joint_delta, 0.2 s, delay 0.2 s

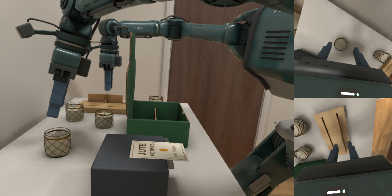R joints 96 36 -99 75 -84 85 -142, 560 -225 84, 1 1 -100, 0 -100 -1, 30. L joints 100 22 -103 73 -92 77 -115, 607 131 108, 26 6 -96, 25 -97 0, 68. Torso joints 313. Base. Camera 418 572 243, -1 -97 -24, -100 -1 5

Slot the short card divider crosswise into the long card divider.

R484510491528483479519496 B500500500
